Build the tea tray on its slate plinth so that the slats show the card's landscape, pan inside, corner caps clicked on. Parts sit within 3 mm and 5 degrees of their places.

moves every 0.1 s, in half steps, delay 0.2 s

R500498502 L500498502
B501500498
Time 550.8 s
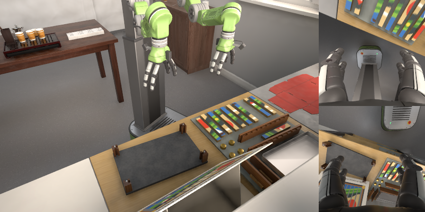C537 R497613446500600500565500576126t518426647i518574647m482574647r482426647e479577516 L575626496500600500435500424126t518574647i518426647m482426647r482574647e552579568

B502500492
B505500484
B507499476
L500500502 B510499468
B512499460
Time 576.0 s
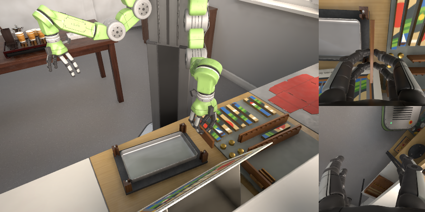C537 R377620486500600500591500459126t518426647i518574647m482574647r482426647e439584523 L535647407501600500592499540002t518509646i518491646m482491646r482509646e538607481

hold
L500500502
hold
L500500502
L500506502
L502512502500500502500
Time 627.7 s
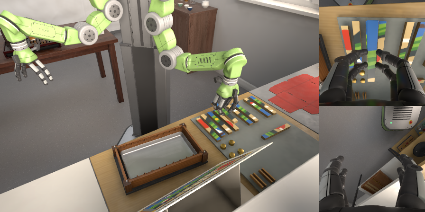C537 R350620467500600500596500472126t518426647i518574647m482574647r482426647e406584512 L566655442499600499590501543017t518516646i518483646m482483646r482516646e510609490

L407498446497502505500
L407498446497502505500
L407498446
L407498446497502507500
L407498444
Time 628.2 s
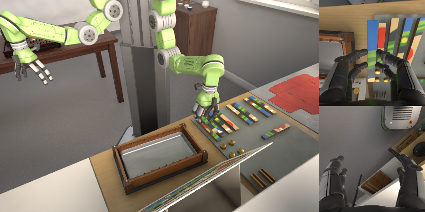C537 R350620467500600500596500472126t518426647i518574647m482574647r482426647e406584512 L541654427497600498590504542017t518516646i518483646m482483646r482516646e507610494

L407498446
L407496446497500505500
L409496445497502507500
L409496443
L407496444497502505500
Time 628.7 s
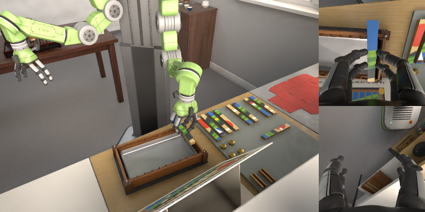C537 R350620467500600500596500472126t518426647i518574647m482574647r482426647e406584512 L516654412494600497591506542017t518516646i518483646m482483646r482516646e509611488

L407496446
L407496446497500505500
L407496446497502507500
L407496446
L409496445497500505500
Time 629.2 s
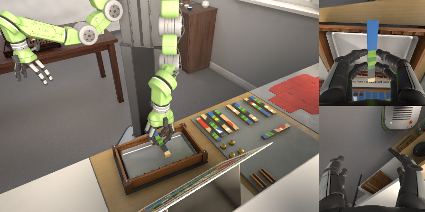C537 R350620467500600500596500472126t518426647i518574647m482574647r482426647e406584512 L491654397492600496591509540017t518516646i518483646m482483646r482516646e506611474

L414496448497500505500
L423498453497502505500
L443508467
L468516481
L488512492
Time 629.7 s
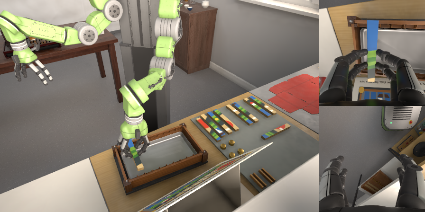C537 R350620467500600500596500472126t518426647i518574647m482574647r482426647e406584512 L468654383489599495591512539017t518516646i518483646m482483646r482516646e498606458

hold
L500500502498500502500
hold
hold
L502504502
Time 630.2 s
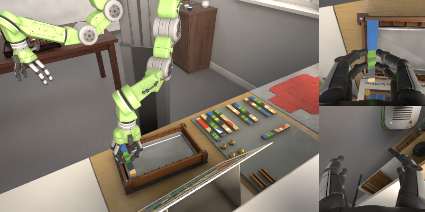C537 R350620467500600500596500472126t518426647i518574647m482574647r482426647e406584512 L463656381488599495591513539017t518516646i518483646m482483646r482516646e496606456

L502512502
L502514502
L502512502
L500510502
L500510502t500495498i500508497m500508497r500492497
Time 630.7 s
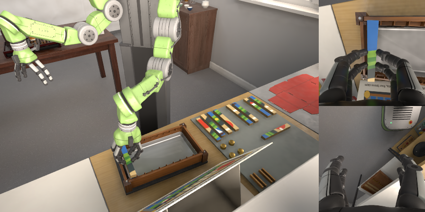C537 R350620467500600500596500472126t518426647i518574647m482574647r482426647e406584512 L463658381487599494591514539017t518516646i518483646m482483646r482516646e497606457

Lt500498499i500503499m500503499r500497499
Lt500501500i500499500m500499500r500501500
Lt500501500i500499500m500499500r500501500
Lt500502500i500498500m500498500r500502500
hold
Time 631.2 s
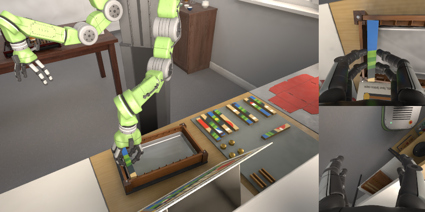C537 R350620467500600500596500472126t518426647i518574647m482574647r482426647e406584512 L463661381487599494591514539020t518518646i518482646m482482646r482518646e497606457

hold
Lt500502500i500499500m500499500r500502500
Li500498500m500498500r500502500
Li500498501m500498501
Lt500501501r500502501
hold
Lr500501500
L502496502
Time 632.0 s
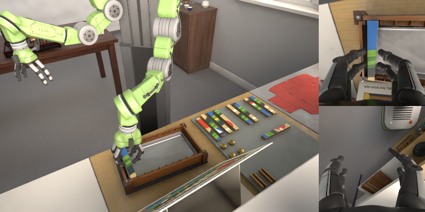C537 R350620467500600500596500472126t518426647i518574647m482574647r482426647e406584512 L463661381487599494591514539027t518522647i518478647m482478647r482522647e497606457

L503470504
L509446506t500499500i500501500m500501500
L538452522502500500500t500495498i500506498m500506498r500494498
L568474541t500499500i500501500m500502500r500498500
L588492551502498498500
L597502556m500498501
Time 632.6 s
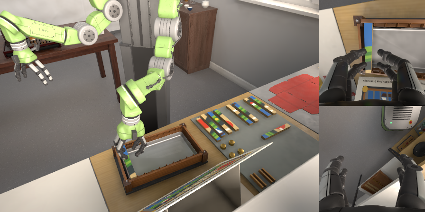C537 R350620467500600500596500472126t518426647i518574647m482574647r482426647e406584512 L469652384488599495591514539022t518519646i518481646m482481646r482519645e498606458

L600508559504498497500
L600508559503500495500
L600508557
L600508557501498496500
L600510559
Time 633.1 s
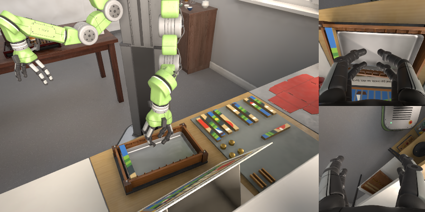C537 R350620467500600500596500472126t518426647i518574647m482574647r482426647e406584512 L494653399489599495591512539025t518520647i518480647m482480647r482520646e507611474

L600508559503498495500
L600508559
L600508559
L600508559503500495500
L600508559
